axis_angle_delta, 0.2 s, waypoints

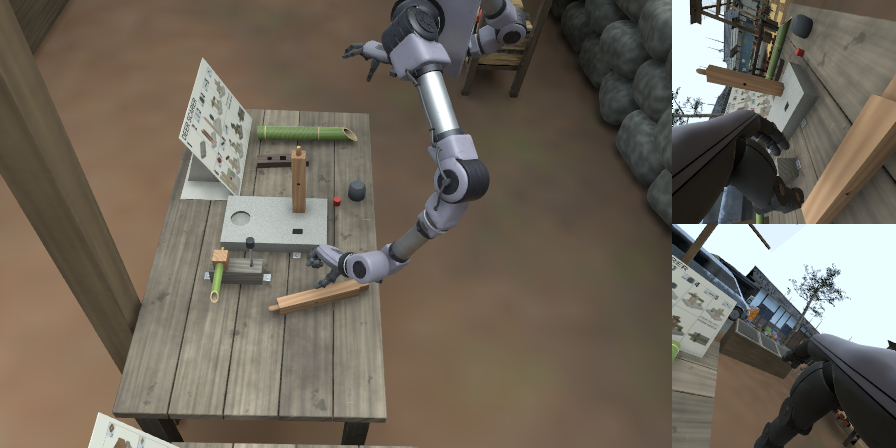R 278 -299 226, 56 -10 -82, 81 -14 57, 96, tips 15 -12 123, 26 105 124, 5 106 125, -11 40 66, -27 38 60. L 149 519 106, 54 28 -79, -53 85 -6, 54, tips 15 -12 124, 24 -81 126, 5 -81 125, -11 -40 66, -27 -38 59. Base. Camera -110 1323 1327, 16 -62 -76, -95 -31 5

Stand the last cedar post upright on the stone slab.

right position: 0.0 -0.1 0.0; thumb: 0.0 0.0 0.0; index: 0.0 0.0 0.0; ring: 0.0 0.0 0.1; little: 0.0 0.0 0.0
left position: 0.0 1.2 -1.1; rotation: -0.37 0.90 0.25 8.2; gripper: 5.4; thumb: 0.0 0.1 0.0; index: 0.0 0.0 0.0; middle: 0.0 0.0 0.0; ring: 0.0 -0.1 -0.1; little: 0.0 0.0 0.0
base: 0.0 0.0 0.0
